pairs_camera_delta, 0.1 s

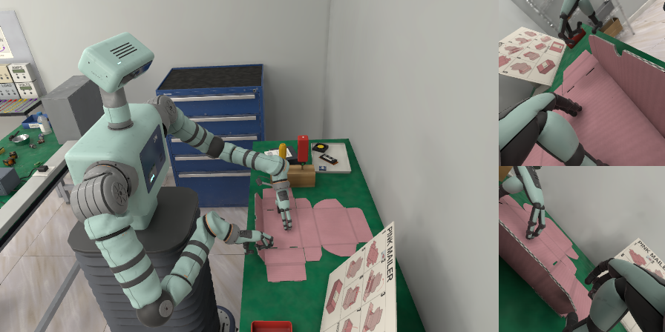R 40 279 1150, 40 77 50, 92 -33 -22, 31, tips 13 9 91, 13 70 91, 5 36 63. L 128 202 1330, 8 85 53, -22 -50 84, 81, tips 13 8 102, 18 -89 104, 3 -90 105. Base. Camera 1745, -6 -84 -55

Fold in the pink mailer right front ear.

R: position x=+17 y=+18 z=+13 rotation rx=+0.1 ry=-0.1 rz=+0.0 grip=-1 thumb thumb_x=+0 thumb_y=+0 thumb_z=+0 index index_x=+0 index_y=+0 index_z=+0 middle middle_x=+1 middle_y=+0 middle_z=+0 | L: position x=-1 y=+9 z=+7 rotation rx=+1.2 ry=-0.3 rz=+0.9 grip=-10 thumb thumb_x=-1 thumb_y=-3 thumb_z=+0 index index_x=+0 index_y=+0 index_z=+0 middle middle_x=+2 middle_y=+7 middle_z=+2 | base forward=+0 left=+0 turn_left=+0.0
